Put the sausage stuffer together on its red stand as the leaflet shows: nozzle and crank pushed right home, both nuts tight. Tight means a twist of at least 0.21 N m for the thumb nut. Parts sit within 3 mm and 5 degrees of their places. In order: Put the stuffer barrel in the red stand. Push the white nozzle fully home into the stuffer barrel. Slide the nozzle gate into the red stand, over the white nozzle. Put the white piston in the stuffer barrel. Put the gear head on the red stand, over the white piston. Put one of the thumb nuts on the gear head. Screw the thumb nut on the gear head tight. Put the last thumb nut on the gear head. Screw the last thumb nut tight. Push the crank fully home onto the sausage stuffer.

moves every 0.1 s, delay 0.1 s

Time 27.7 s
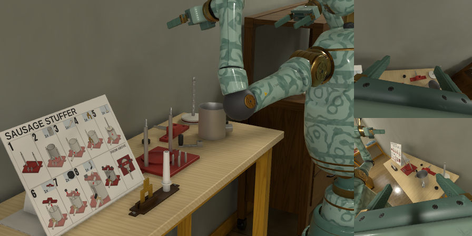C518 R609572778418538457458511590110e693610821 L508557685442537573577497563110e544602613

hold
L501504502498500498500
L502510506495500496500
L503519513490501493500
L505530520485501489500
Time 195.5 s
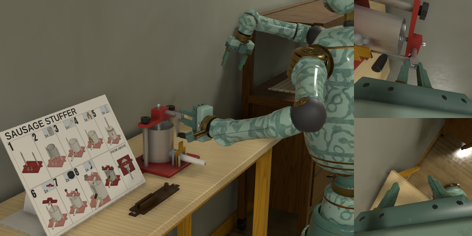C518 R564625830470594516593525526071e652590813 L506631680439500579499400499019e586602590

L497499502
hold
hold
L499500501500500500500
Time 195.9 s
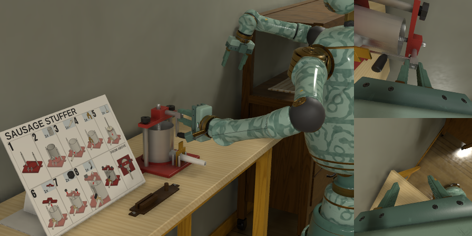C518 R565625830470594516593526526071e652590813 L506631680439500579499400499019e585602590

hold
L499500501
hold
L500500500
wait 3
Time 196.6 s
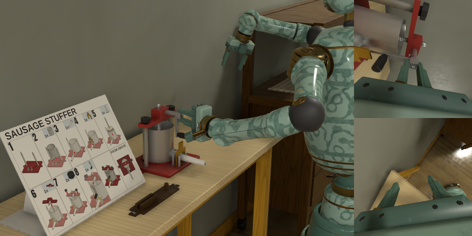C518 R564625830470594516593525526071e652590813 L506631680439500579499400499019e585602590

L500499501500500500520
hold
L500500500
hold
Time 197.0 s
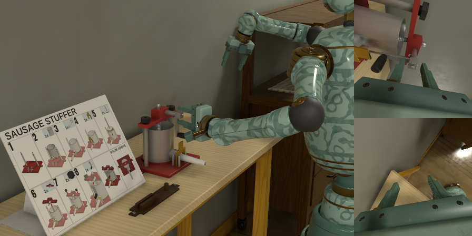C518 R564625830470594516593525526071e652590813 L506631681439500579499400499039e585602590

L501500499
L503499496
L506498492
L511498487
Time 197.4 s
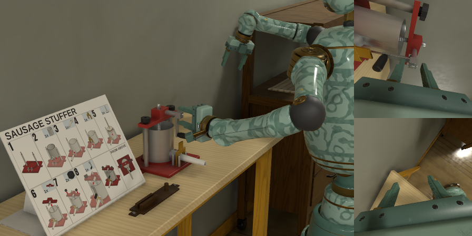C518 R564625830470594516593525526071e652590813 L506631679439500579499400500039e586601590

L514499481499500500500
L514496473497500498500
L511492468495501497525e516460496
L507490468492501497500
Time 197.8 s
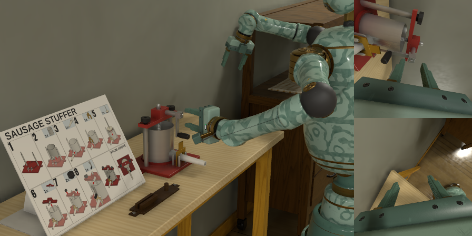C518 R564625830470594516593525526071e652590813 L511630671439503579497400502039e591592587

L503491471491501497500
L499493480493501497500
L498496488496501498500
L499498495498500500500
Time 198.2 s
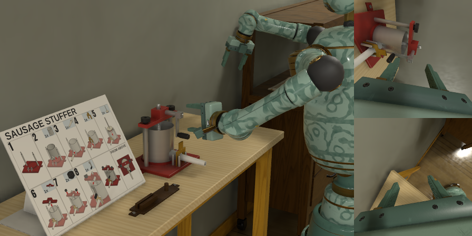C518 R564625830470594516593526526071e652590813 L512626659441516579493401515064e594574588

hold
hold
hold
hold
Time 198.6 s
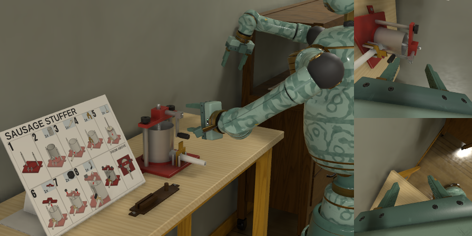C518 R564625830470594516593525526071e652590813 L512626658441517579493402516064e594572588

hold
hold
hold
hold
